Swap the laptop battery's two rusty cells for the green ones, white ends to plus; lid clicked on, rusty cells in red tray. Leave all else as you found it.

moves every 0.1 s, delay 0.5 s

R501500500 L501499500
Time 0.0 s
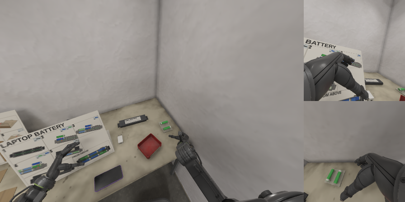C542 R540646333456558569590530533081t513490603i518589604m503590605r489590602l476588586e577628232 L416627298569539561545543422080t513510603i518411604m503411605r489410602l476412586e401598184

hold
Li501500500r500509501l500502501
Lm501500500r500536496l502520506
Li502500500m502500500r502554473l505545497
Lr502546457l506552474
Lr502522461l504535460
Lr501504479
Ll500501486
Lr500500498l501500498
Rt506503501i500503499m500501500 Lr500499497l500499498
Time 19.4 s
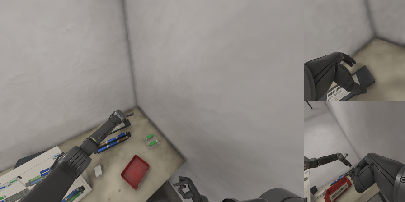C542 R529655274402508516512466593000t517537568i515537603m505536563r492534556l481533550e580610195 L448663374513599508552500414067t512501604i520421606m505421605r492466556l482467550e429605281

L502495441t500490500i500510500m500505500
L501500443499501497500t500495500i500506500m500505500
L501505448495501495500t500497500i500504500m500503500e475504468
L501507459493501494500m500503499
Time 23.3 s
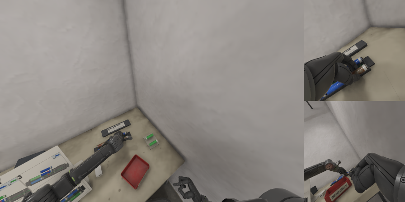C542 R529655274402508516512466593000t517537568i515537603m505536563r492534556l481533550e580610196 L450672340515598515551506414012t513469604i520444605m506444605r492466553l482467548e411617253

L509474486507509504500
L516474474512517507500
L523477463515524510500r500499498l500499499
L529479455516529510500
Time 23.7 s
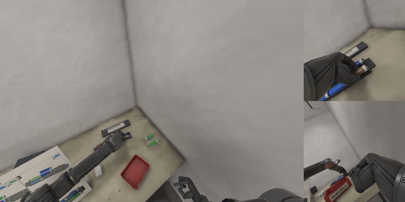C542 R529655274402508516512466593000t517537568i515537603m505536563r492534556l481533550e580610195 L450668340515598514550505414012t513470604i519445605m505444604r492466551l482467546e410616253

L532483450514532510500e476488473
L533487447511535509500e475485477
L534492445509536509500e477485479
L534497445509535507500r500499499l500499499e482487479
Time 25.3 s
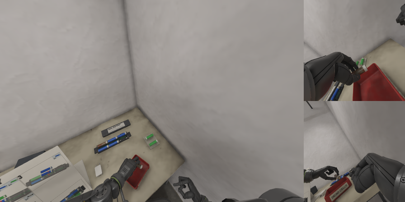C542 R529655274402508516512466593000t517537568i515537603m505536563r492534556l481533550e580610196 L480656294522588542453547426012t513470604i519445605m505445605r492465547l482465543e393608229

L500513503
L501522503500502500500
L500526503e508509500
L500525501
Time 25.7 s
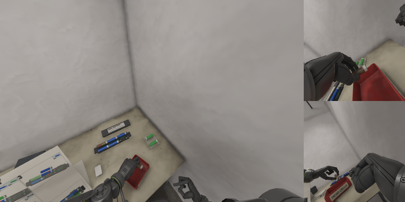C542 R529655274402508516512466593000t517537568i515537603m505536563r492534556l481533550e580610196 L481656294522588541452547426012t513470604i519445605m505445605r492465547l482465543e393608230

L500520500
L500516499
L500513499t500489496r499499500
hold
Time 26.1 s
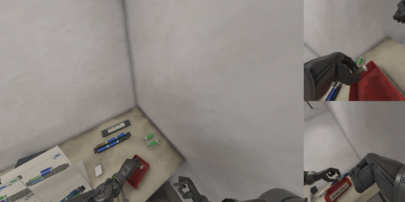C542 R529655274402508516512466593000t517537568i515537603m505536563r492534556l481533550e580610196 L481661295523588541451547427012t513470604i519445605m505445605r492465547l482465543e394609229

L500504500
hold
hold
hold
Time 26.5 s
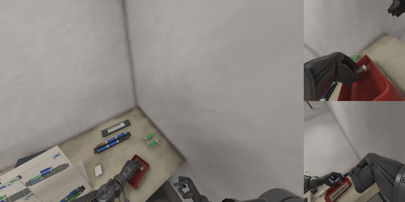C542 R529655274402508516512466593000t517537568i515537603m505536563r492534556l481533550e580610195 L481668295523588541451547427012t513470604i519445605m505445605r492465547l482465543e397612229

hold
hold
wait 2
L500499501
hold
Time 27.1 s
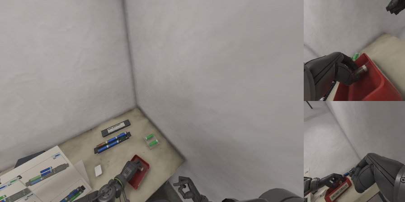C542 R529655274402508516512466593000t517537568i515537603m505536563r492534556l481533550e580610195 L481669295523588541451547427012t513470604i519445605m505445605r491464547l482465542e398613228

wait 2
L500501499t500492498i500504499m500506498
Lt500497499i500501499m500502499
Lt500501500i500499500m500499500
L501498500i500498500m500498500
L501490500t500501500i500498501m500498500
L500481500t500504500i500498500m500498500r500501501l500500501
L500473500t500506500i500499500m500499500
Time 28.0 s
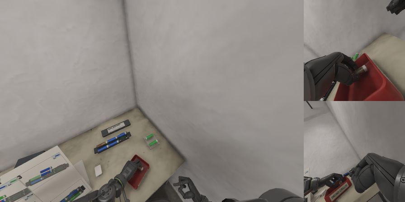C542 R529655274402508516512466593000t517537568i515537603m505536563r492534556l481533550e580610195 L481669296523588541451547427012t513470604i520445605m505445605r491464547l482465542e398613228

L502469500500498499500t500506500m500501500r500502505l500501503
L512470497500491495500r500501504l501502505e504503499
L524475496499482490500e522520491
L539484503497473486500r500500502l500500502e547538489
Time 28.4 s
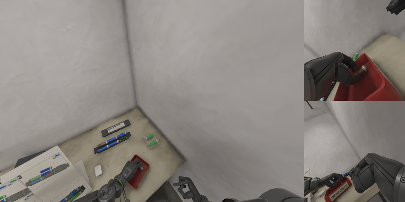C542 R529655274402508516512466593000t517537568i515537603m505536563r492534556l481533550e580610195 L481668296523588541451547427015t513471604i520444605m505443605r491464547l482465542e397612228

L549493515495468484500r500500502l500500501e570548492
L553500529492465483500l500500501e586548500
L551505540491465483500r500500502e593540508
L539509551489465484500l500500501e590528516
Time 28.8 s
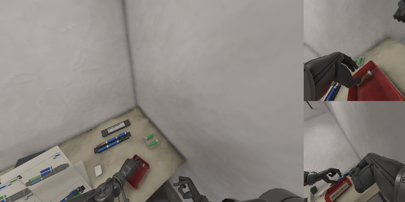C542 R529655274402508516512466593000t517537568i515537603m505536563r492534556l481533550e580610195 L482659295523588541453547425021t512477604i520443605m505443605r491466551l481466545e395610229

L525512558489465486500r500500502l501500501e582516523
L508514561489466488500e569506529
L497514559490469490500
L492511549492476492500l500500501
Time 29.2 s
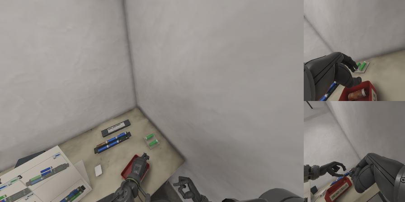C542 R529655274402508516512466593000t517537568i515537603m505536563r492534556l481533550e580610196 L498656301524586545496547412022t512478604i520443605m505443605r491466553l482467548e422627228

L492508536494483495500
L495505520497490497500
L497502509
hold
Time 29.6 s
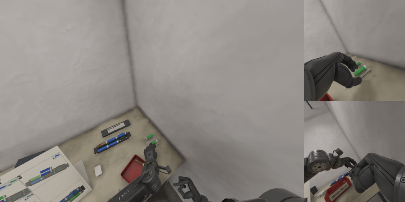C542 R529655274402508516512466593000t517537568i515537603m505536563r492534556l481533550e579610195 L506660320521588543538533414022t512478604i520443605m505443605r491466555l482467549e447631237

hold
L499499500
hold
hold
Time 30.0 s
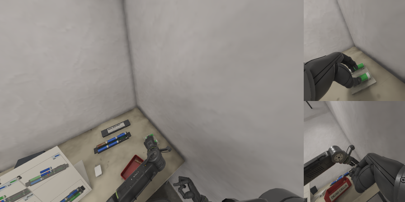C542 R529655274402508516512466593000t517537568i515537603m505536563r492534556l481533550e579610195 L504663332518590540556524421022t512478604i520443605m505443605r491466555l482467550e454630242

hold
hold
L499499499
hold
hold
L499500499
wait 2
L500506500498500502500t500503501i500498501m500497501e497498509
L501513501496500504500e497497516
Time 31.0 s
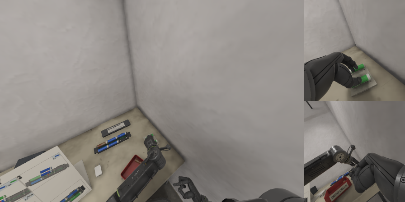C542 R529655274402508516512466593000t517537568i515537603m505536563r492534556l481533550e579610195 L503663332518590541557524421022t512478604i520443605m505443605r491466555l482467550e454630242

L501517502495500506500e498496519
L500518502495500505500t500501500i500499500m500499500e500496516
L500516501496500505500e501496514
L500514500496500504500e501496512
L500509499
hold
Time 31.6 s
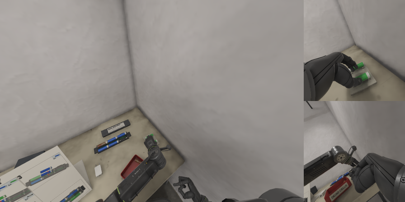C542 R529655274402508516512466593000t517537568i515537603m505536563r492534556l481533550e579610195 L504665332515591538556524421026t512480605i520441606m505441606r491466555l482467550e454630245

L498504500t500502500
hold
Lt499504501
Lt499500501i500504500m500503500
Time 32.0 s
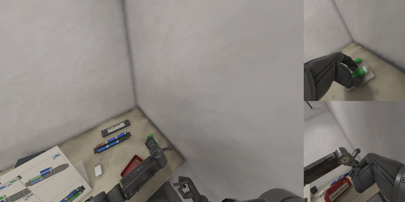C542 R529655274402508516512466593000t517537568i515537603m505536563r492534556l481533550e579610195 L504670333510593534555524420027t512480604i520440606m505440605r491466555l482467550e454628250

Lt499498501i500506500m500505500
Lt499497501i500506500m500505500
Lt499496500i500506500m500506500
Lt499496500i500501499m500500499
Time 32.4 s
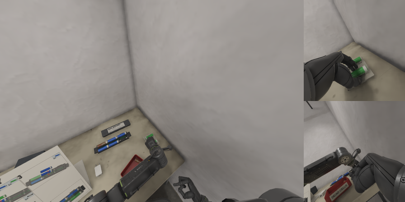C542 R529655274402508516512466593000t517537568i515537603m505536563r492534556l481533550e579610196 L504671333510594533555523420026t514479604i520440606m505440605r491466555l482467550e454628251

Lt499496500m500500499
Lt499497500
Lt499500500i500503500m500503500
Lt499495498i499506499m500506498r500500499l500500499
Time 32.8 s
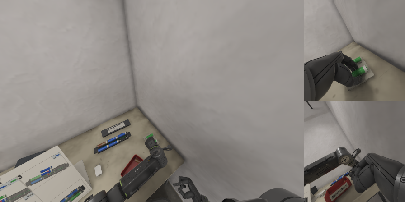C542 R529655274402508516512466593000t517537568i515537603m505536563r492534556l481533550e579610196 L504671333510594533555523420018t514476605i520445606m505444606r491466555l482467550e454628251

Lt500490496i499509498m500509497r500500497l501500498
L499501500t500488496i499509498
L499495499t500488496l501500498
L499488499501500499500i499508498r500500498l501500498
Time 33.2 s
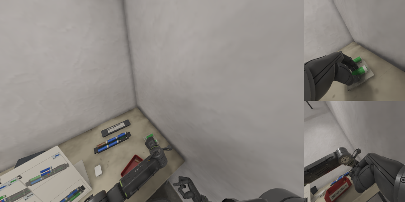C542 R529655274402508516512466593000t517537568i515537603m505536563r492534556l481533550e579610196 L504671333509594533555523420015t514472604i520445605m505444605r491466555l482467550e454628251

L499480499503501496500t500490497i499506498m499505498r500500498
L495475500504501493500t500492498i499505499m499504499r500500498l500500498
L481476502502502491500r500500498l500500498
L464479506499502491500t501490497i499505498r500500498e462500496
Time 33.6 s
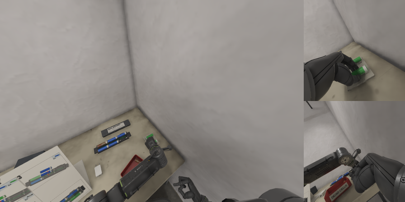C542 R529655274402508516512466593000t517537568i515537603m505536563r492534556l481533550e579610195 L504671333509594533555523420013t514472604i520447605m506446605r491466553l482467548e454628251

L449485509495503492500t501491497r500499498l500500498e452497499
L440490512492504493500r500499498e449493502
L436495513490504495500i500504499l500499498e450491503
L435498513490503497500r500499498e453488504
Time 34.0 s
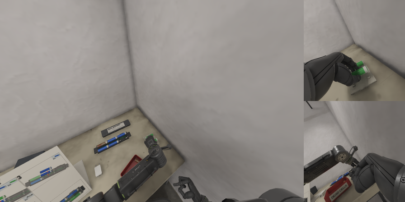C542 R529655274402508516512466593000t517537568i515537603m505536563r492534556l481533550e579610195 L503665332514592536555523420013t513473604i520447606m505446605r492466551l482467546e452628249

L435501512489503498500t501489497i499505499e455485505
L436503511488503499500t501491497l500499499e458483506
L439506510488503500500t501490497r500499499e463482506
L444507508489503500500t501489497i499506498m500505498l500499500e469483507
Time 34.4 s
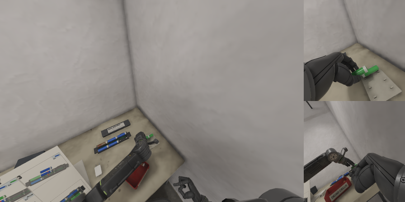C542 R529655274402508516512466593000t517537568i515537603m505536563r492534556l481533550e580610195 L484660336525593528553511416013t513473604i520447605m505446605r492465548l482467544e434627248

L455507506491502500500t501488496i500507498m500506498
L467505503493501500500t501487496
L482503501t502486495i499508497m500507497
Lt501490497i499506498m500505498
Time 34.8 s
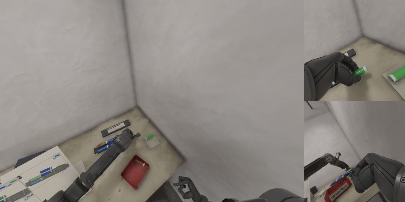C542 R529655274402508516512466593000t517537568i515537603m505536563r492534556l481533550e580610195 L463661340527595514550498414013t513473604i519447605m505446605r492465547l482465542e419622250

hold
L500499500
Li499505499
hold
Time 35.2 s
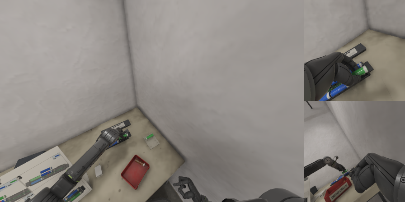C542 R529655274402508516512466593000t517537568i515537603m505536563r492534556l481533550e580610195 L451663341528596505549490413013t513472604i520447605m505446605r492464547l482465543e413618251

L500499499
hold
hold
hold
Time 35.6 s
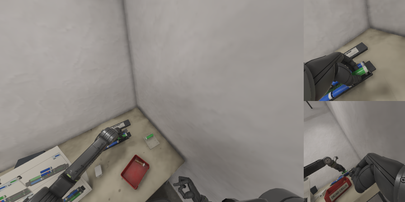C542 R529655274402508516512466593000t517537568i515537603m505536563r492534556l481533550e580610195 L449664341528596504549490413013t514473604i520447605m505446605r492464547l482465543e412618252

hold
L501499499
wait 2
L500502499501499498500
L500505498502497495500
L500509498504496492500
L500510498505496492500
L500511498504497494500
L499510499
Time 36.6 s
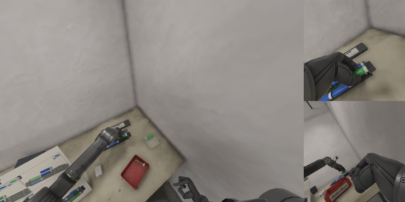C542 R529655274402508516512466593000t517537568i515537603m505536563r492534556l481533550e580610195 L450663341528596504549490413013t514473604i520447606m505446605r492464547l482465543e413618251

L499509498
L499507499500500501500
L499506499498500504500
L500505499496500506500
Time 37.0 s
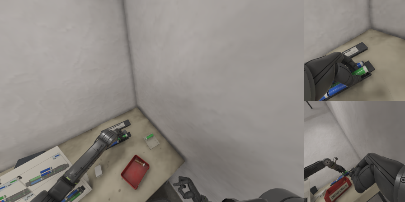C542 R529655274402508516512466593000t517537568i515537603m505536563r492534556l481533550e580610195 L450666341534594509551489415013t514473604i520447606m505446605r492464547l482465543e413619249

L501504500495500508500
L501504500496500508500
L501503500497500505500t502488496i499507498
Lt502486495i499508497
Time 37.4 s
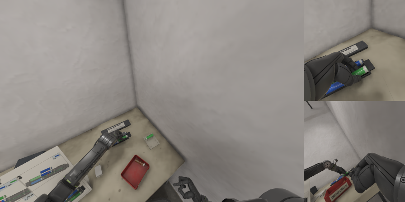C542 R529655274402508516512466593000t517537568i515537603m505536563r492534556l481533550e580610195 L450669341536593511552489415013t514473604i520447606m505446605r492464547l482465543e413620247

Lt501485495m499505498
L499502500
hold
hold
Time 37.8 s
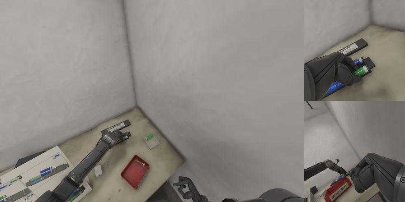C542 R529655274402508516512466593000t517537568i515537603m505536563r492534556l481533550e579610196 L449671341529596507553490416013t514473604i520447606m505447605r492464547l482465543e415620250

hold
L499503500t500489496i499506498m500503499
Lt500496499i500502500m500501500
Lt500501500i500499500m500499500
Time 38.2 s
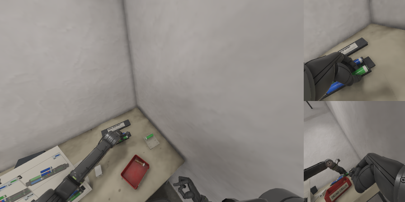C542 R529655274402508516512466593000t517537568i515537603m505536563r492534556l481533550e579610196 L450671341527596506553490416012t514473604i520448605m505447605r492464547l482465543e416620251

L500501499t500501500i500498500m500498500
L500495499t500501500i500498500m500497500
L499487499500500500500t500501500i500498500
L494478498502500502500m500497500
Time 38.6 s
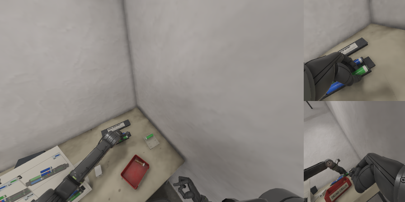C542 R529655274402508516512466593000t517537568i515537603m505536563r492534556l481533550e579610196 L449671341527596506553490416012t515473604i519448605m505448605r492464547l482465543e416620251

L488473495504501504500e483493495
L473475490508502508500t499501500r500501503l500501503
L460481486510503512500t498502500m500500501
L449489483506503514500r500502506l501502505
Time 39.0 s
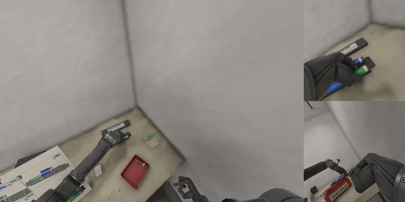C542 R529655274402508516512466593000t517537568i515537603m505536563r492534556l481533550e579610196 L450671341527596505553490416016t515475604i520446605m505447604r492464547l482465543e416620251

L445495483501502515500r500501503l500501502
L447500485494500513500
L452504487489500510500r500500502l500500501
L463505491488500507500e484485503
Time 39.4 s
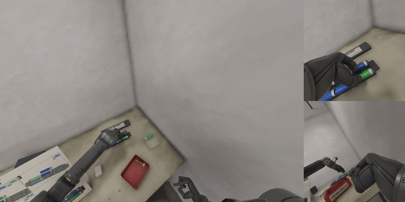C542 R529655274402508516512466593000t517537568i515537603m505536563r492534556l481533550e579610195 L444662339521597511553498415019t515476604i520444605m505444604r492465548l481465544e408617246

L473505493490500505500
L485503496494500503500r500500502l501501502
L493502498
L499500499l500500501
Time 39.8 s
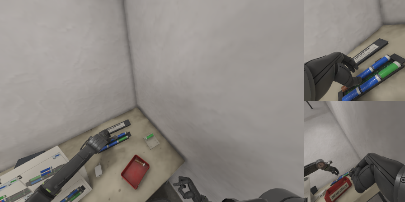C542 R529655274402508516512466593000t517537568i515537603m505536563r492534556l481533550e580610195 L428660334507599513550507414020t513477604i520444605m505444605r492466552l481467547e401613241

L501499499r500500501l500500501
hold
hold
hold
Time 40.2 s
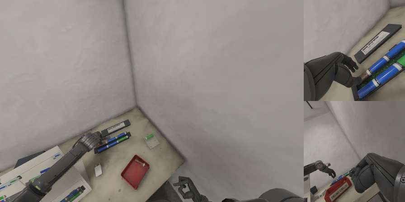C542 R529655274402508516512466593000t517537568i515537603m505536563r492534556l481533550e580610195 L416662331500600500550500413020t513477604i520444605m505444605r492466554l482467549e397609242

L500507500t500501500i500498500m500499500
L501514501500499500500
L501518501
L501516501m500499500
L500513500
L500511500
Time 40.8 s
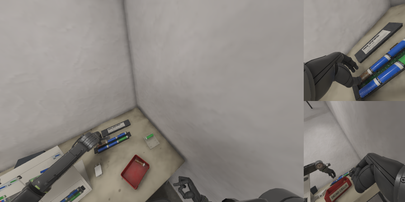C542 R529655274402508516512466593000t517537568i515537603m505536563r492534556l481533550e580610195 L416662331500600500550500413020t513477604i520444605m505444605r492466556l482468550e397609242

L500510499
L500509499
L500506499
hold
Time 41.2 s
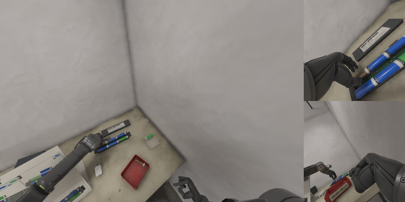C542 R529655274402508516512466593000t517537568i515537603m505536563r492534556l481533550e580610195 L416668331500600500551500414022t513478604i520442605m505443606r492466556l482468550e399611242

hold
hold
Lt500497500i500503500m500503500
Lt500495500i500505500m500506500
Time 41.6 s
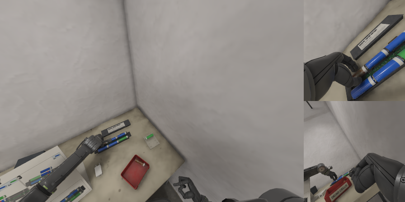C542 R529655274402508516512466593000t517537568i515537603m505536563r492534556l481533550e580610195 L416671331500600500551500414023t513478604i520442605m505443606r492466556l482468550e400612242

hold
Lt500496500i500505500m500500499
Lt500497499i500502499m500502498
Lt500492498i500503499m500505498r500500498l500499498
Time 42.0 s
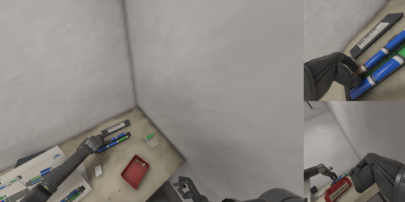C542 R529655274402508516512466593000t517537568i515537603m505536563r492534556l481533550e580610195 L416672331500600500551500414022t513478604i520442605m505443606r492466556l482468550e400612242

Lt501487496i499506498m500507498l501500498
Lt501485495i499507498m500507498r500500497l501500498
Lt501485495i499508497m500507497l501500498
Li499508498r500500498
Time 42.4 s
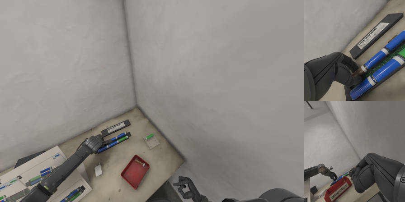C542 R529655274402508516512466593000t517537568i515537603m505536563r492534556l481533550e580610195 L416672331500600500551500414017t513476605i520446606m505446606r492466556l482468550e400612242

L500500500t501488496i499505498m499506498r500500498l500500498
L501496500t501487496r500500498l500500498
L501490500
L500484500t502487496i499506499m500507498r500500498l500500498
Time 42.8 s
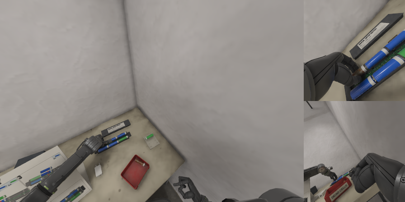C542 R529655274402508516512466593000t517537568i515537603m505536563r492534556l481533550e580610195 L416672331500600500551500414014t513474604i520447605m505447605r492466554l483467548e400612242

L501480499501501500500i499508498r500500498
L508477494504503501500
L517475487508505502500
L530476476515509504500i499507498r499499499l500499499e490496472
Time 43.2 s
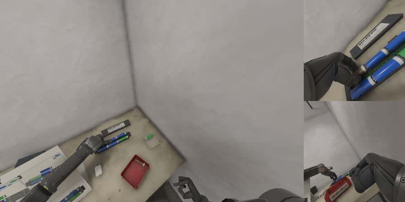C542 R529655274402508516512466593000t517537568i515537603m505536563r492534556l481533550e580610195 L416671331500600500551500414013t513473604i520447605m505447605r492466551l483467546e400612242

L541477467520513505500
L549480461521516505500
L554483459518518504500
L555487460512518502500r500499499l500499499
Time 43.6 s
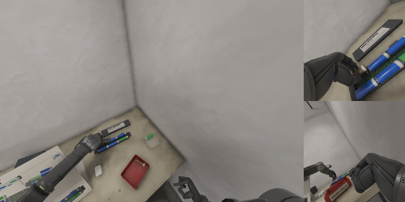C542 R529655274402508516512466593000t517537568i515537603m505536563r492534556l481533550e580610195 L417665331500600501550501413012t513473604i520447605m505448605r492466549l482467544e398611241

L555490461507518501500
L555493461503518500500e503503484
L555496461501518499500e505504487
L555499461501518499500e508506489
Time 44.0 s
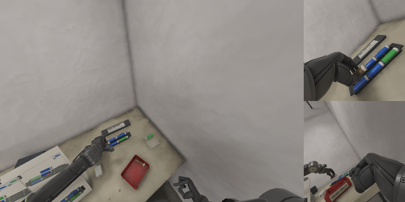C542 R529655274402508516512466593000t517537568i515537603m505536563r492534556l481533550e580610195 L429657323495598521538521410012t513473604i519447605m505448605r491465548l482466543e395610231

L555502462501518500500
L553506464502517500500
L548508466502516500500
L538508473502513500500
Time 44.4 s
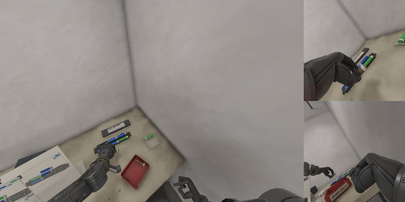C542 R529655274402508516512466593000t517537568i515537603m505536563r492534556l481533550e580610196 L447653310499594533518532407012t514473604i519447605m505448605r491465547l482465543e396611222

L528506480502510500500
L516504489
hold
Lt500487496r500499499
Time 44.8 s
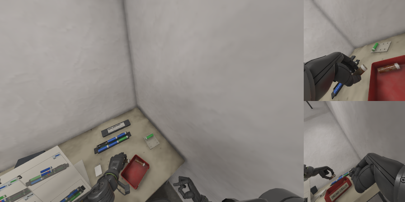C542 R529655274402508516512466593000t517537568i515537603m505536563r492534556l481533550e580610196 L468654296506594534496534406012t514473604i519447605m505448605r491465547l482465543e401615216

hold
L500499500
hold
hold
